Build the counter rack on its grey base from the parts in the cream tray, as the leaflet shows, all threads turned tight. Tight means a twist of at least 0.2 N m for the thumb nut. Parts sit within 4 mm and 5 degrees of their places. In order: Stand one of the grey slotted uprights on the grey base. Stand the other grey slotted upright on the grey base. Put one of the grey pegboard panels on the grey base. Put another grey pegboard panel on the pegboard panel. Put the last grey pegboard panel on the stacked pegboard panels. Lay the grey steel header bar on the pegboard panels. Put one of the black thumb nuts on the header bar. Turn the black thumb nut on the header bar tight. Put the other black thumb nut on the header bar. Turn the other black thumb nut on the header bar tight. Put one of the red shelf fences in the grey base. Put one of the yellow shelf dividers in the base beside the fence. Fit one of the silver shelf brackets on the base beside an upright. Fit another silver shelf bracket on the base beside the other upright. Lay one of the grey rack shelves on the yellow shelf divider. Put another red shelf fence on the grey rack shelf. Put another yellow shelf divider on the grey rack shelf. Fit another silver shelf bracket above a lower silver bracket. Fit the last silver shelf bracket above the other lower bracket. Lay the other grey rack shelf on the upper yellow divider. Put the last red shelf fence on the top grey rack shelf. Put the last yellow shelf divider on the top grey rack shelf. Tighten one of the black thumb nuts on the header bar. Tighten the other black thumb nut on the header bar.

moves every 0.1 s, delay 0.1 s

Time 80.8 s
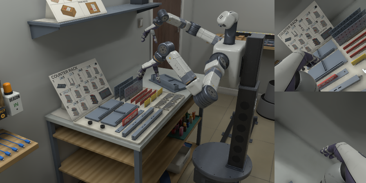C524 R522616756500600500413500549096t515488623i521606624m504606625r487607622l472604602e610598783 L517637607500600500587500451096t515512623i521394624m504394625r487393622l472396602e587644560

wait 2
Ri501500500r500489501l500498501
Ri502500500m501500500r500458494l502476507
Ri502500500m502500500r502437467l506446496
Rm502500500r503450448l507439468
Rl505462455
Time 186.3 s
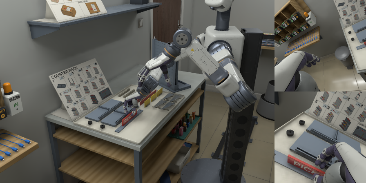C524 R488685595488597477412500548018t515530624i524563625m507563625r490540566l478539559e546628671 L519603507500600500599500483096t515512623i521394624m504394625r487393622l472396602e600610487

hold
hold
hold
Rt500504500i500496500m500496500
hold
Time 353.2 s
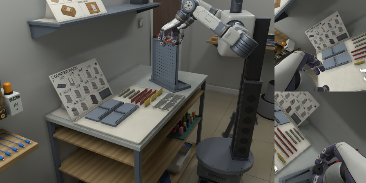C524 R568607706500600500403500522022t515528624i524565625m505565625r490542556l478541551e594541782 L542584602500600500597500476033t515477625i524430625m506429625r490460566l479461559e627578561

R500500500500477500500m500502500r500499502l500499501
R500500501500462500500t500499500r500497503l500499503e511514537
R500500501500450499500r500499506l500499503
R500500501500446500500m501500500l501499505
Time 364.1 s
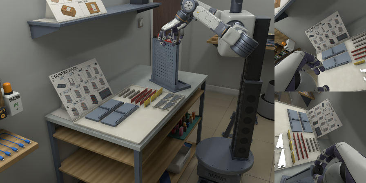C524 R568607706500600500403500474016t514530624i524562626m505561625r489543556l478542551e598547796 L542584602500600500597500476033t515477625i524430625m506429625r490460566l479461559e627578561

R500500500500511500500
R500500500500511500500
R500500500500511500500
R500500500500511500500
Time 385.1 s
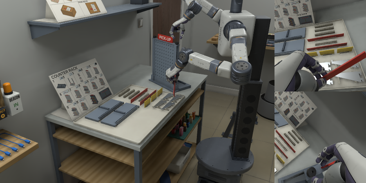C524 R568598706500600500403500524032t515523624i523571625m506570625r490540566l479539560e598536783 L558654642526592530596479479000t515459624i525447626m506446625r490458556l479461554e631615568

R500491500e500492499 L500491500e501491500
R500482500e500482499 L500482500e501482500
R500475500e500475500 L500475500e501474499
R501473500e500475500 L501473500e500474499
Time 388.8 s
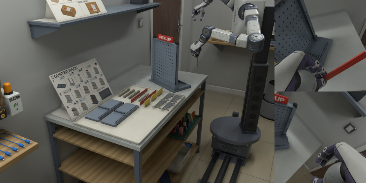C524 R621583800500600500403500524032t515523624i523571625m506570625r490540566l479539560e650521876 L611639735526592530596479479000t515459624i525447626m506446625r490458556l479461554e684599661

hold
hold
hold
hold
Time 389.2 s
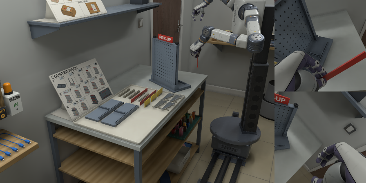C524 R621583799500600500403500524032t515523624i523571625m506570625r490540566l479539560e650521875 L611639734526592530596479479000t515459624i525447626m506446625r490458556l479461554e684599661

hold
hold
L499505499499498500500
L498511499498496500500
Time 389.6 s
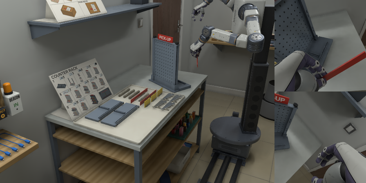C524 R621583799500600500403500524032t515523624i523571625m506570625r490540566l479539560e650521875 L611639735526592530596479479000t515459624i525447626m506446625r490458556l479461554e684599661

L495522500496493499500
L491532501495489499500
L486540502493486500500
L482543503491484501500
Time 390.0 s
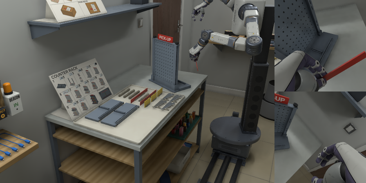C524 R621583799500600500403500524032t515523624i523571625m506570625r490540566l479539560e650521875 L608649735524593528597477492000t515459624i525447626m506446625r490458556l479461554e683604663

L479541506490484502500
L476537508490484502500
L473533511489484503500
L470529512489484504500
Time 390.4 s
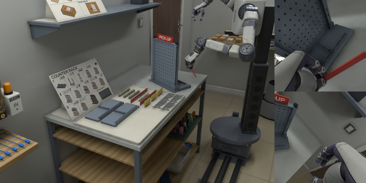C524 R621583799500600500403500524032t515523624i523571625m506570625r490540566l479539560e650521875 L599664736517596520597480515000t515459624i525447626m506446625r490458556l479461554e679618674

L469524513489484504500
L468521514490484505500
L468517515490485505500
L469514516490485506500
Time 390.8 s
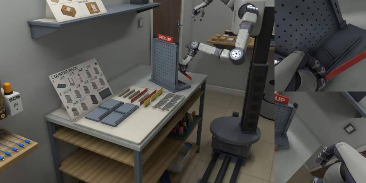C524 R621583799500600500403500524032t515523624i524571625m506570625r490540566l479539560e650521875 L585675742507599508591490541000t515459624i525447626m506446625r490458556l479461554e668632694

L471510514491487506500
L475509513492489505500
L481508509494492504500
L488508507497495503500
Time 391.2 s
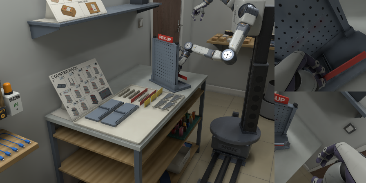C524 R621583799500600500403500524032t515523624i523571625m506570625r490540566l479539560e650521875 L575679747500600497584501555000t515459624i525447626m506446625r490458556l479461554e660635708

L494508503498497501500
L497506501
hold
hold
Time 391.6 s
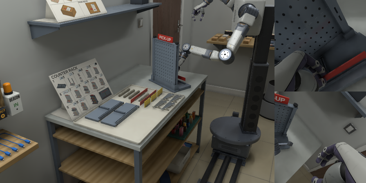C524 R621583799500600500403500524032t515523624i523571625m506570625r490540566l479539560e650521875 L573681748500600496582503557000t515459624i525447626m506446625r490458556l479461554e659635711

L501501500
hold
hold
hold
hold
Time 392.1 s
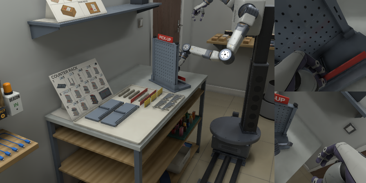C524 R621583799500600500403500524032t515523624i523571625m506570625r490540566l479539560e650521875 L573681748500600496582503557000t515459624i525447626m506446625r490458556l479461554e659635711

L499499500
hold
L499500501
L500502501
L500504500
L500506500500500501500
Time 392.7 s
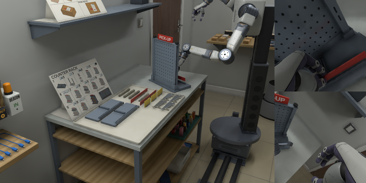C524 R621583799500600500403500524032t515523624i524571625m506570625r490540566l479539560e650521875 L573681748500600496582503557000t515459624i525447626m506446625r490458556l479461554e659635711

L501506500501500502500
L501505501501500503500
hold
L500502500501500502500
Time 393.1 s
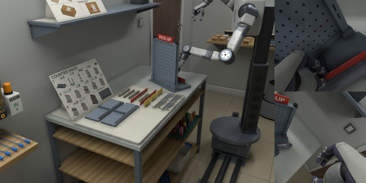C524 R621583799500600500403500524032t515523624i523571625m506570625r490540566l479539560e650521875 L573684748497600497582504557000t515459624i525447626m506446625r490458556l479461554e660636711

L500502499502500501500
L501503499502500501500
L501504499
L500505500
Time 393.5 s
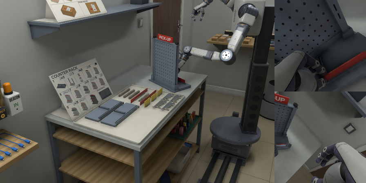C524 R621583799500600500403500524032t515523624i523571625m506570625r490540566l479539560e650521875 L573684748495600498582505557000t515459624i525447626m506446625r490458556l479461554e661636710

L500505500
L500504500
L500503500
hold
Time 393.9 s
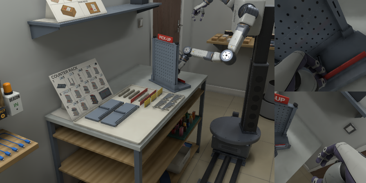C524 R621583799500600500403500524032t515523624i523571625m506570625r490540566l479539560e650521875 L573686748495600499582505557000t515459624i525447626m506446625r490458556l479461554e662637710

hold
Lt501490497i499505498m500505498l500501500
Lt499500500i500501500m500501500l500500501
Lt500502500i500498500m500498500l500499500
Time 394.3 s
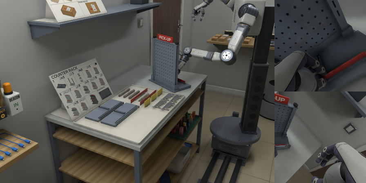C524 R621583799500600500403500524032t515523624i523571625m506570625r490540566l479539560e650521875 L573686748495600499582505557000t515460624i525447626m506446625r490458556l479461554e662637711

Lt500504500i500496500m500496500l500499500
Lt500505499i500491500m500494499r500501502l501500501
Lt500505500i499493500m500495500r500503503l501500504
Lt500503500i499497500r500501506
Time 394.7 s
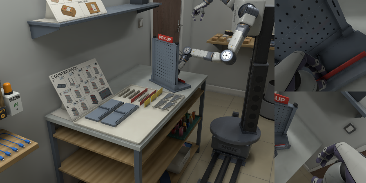C524 R621583799500600500403500524032t515523624i523571625m506570625r490540566l479539560e650521875 L573687748495600499582505557006t515464624i525443626m506442625r490458557l478461554e662637711

Lr500501504l500500503
Lr500500503l500500502
Lr500500502l500500502
Lr500500502
Lr500500502
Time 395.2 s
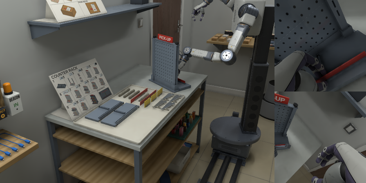C524 R621583799500600500403500524032t515523624i523571625m506570625r490540566l479539560e650521875 L573687748495600499582505557012t515467624i524440626m506440625r490460563l478461559e662637711

Lr500500502
Lt500502500i500498500m500498500r500500502
L500498500
L500494500
L500488500
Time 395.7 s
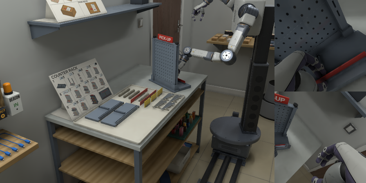C524 R621583799500600500403500524032t515523624i524571625m506570625r490540566l479539560e650521875 L573686748495600499582505557015t515468624i524438626m506438625r490460566l479461560e662637711

L501483498
L507478493500501499500e500494486
L513475487500503498500
L523475479499506496500
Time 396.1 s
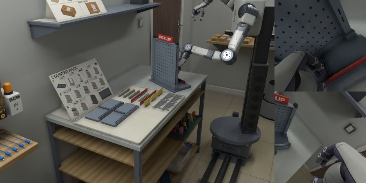C524 R621583799500600500403500524032t515523624i523571625m506570625r490540566l479539560e650521875 L575678746496600499583504555016t515469624i524438626m506438625r490460566l479461560e662635706

L530475471499507494500
L535474466498509493500
L536472464498510493500
L536471464498510493500e521472452
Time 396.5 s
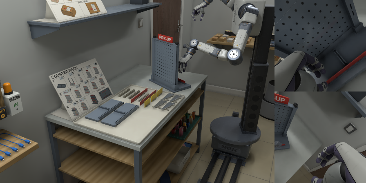C524 R621583799500600500403500524032t515523624i523571625m506570625r490540566l479539560e650521875 L586669735503600497588499547016t515469624i524438626m506438625r490460566l479461560e667631694

L535469464498510493500
L533468464498511493500
L532466464499512494500
L529463465499512494500
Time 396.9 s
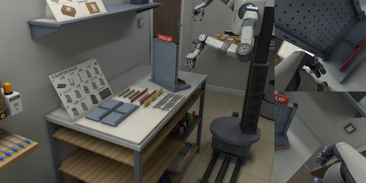C524 R621583799500600500403500524032t515523624i523571625m506570625r490540566l479539560e650521875 L600657721510599493594492534016t515469624i524438626m506438625r490460566l479461560e676619676

L527461466498513494500
L521463469498513495500
L514466475499512496500e518448476
L508468478499512497500e522479489
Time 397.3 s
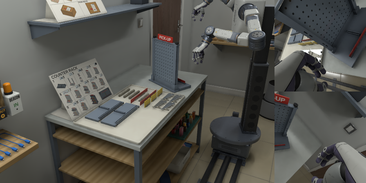C524 R621583799500600500403500524032t515523624i523571625m506570625r490540566l479539560e650521875 L610642707515598489598487518016t515469624i524438626m506438625r490460566l479461560e685595659

L501467475498515499500e523501498
L494469472496516501500
L485477474496516503500
L481487480497513504500
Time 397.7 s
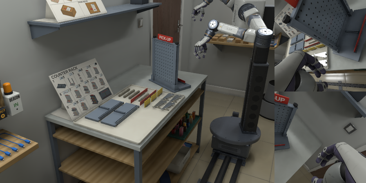C524 R621583799500600500403500524032t515523624i523571625m506570625r490540566l479539560e650521876 L610630698513598482599486498016t515469624i524438626m506438625r490460566l479461560e693591656

L482497487498509504500
L487501493498505504500
L493502497
hold
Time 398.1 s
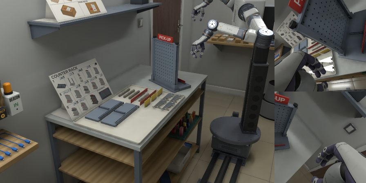C524 R621583799500600500403500524032t515523624i523571625m506570625r490540566l479539560e650521875 L603628693506597478599491487016t515469624i524438626m506438625r490460566l479461560e694591656

L500500500500500500500
hold
hold
B501504498
B504511493
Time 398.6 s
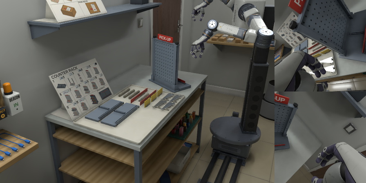C524 R621583799500600500403500524032t515523624i523571625m506570625r490540566l479539560e650521875 L603628693506597478599491487016t515469624i524438626m506438625r490460566l479461560e694591656

B508521487
B511532482
B514542477
B516549472
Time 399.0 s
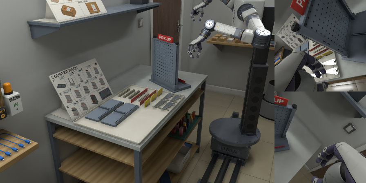C524 R618582796500600500404500527032t515523624i523571625m506570625r490540566l479539560e649521870 L596628690505597478598491484016t515469624i524438626m506438625r490460566l479461560e685591650

B517556468
B518562465
B517564463
B515566463
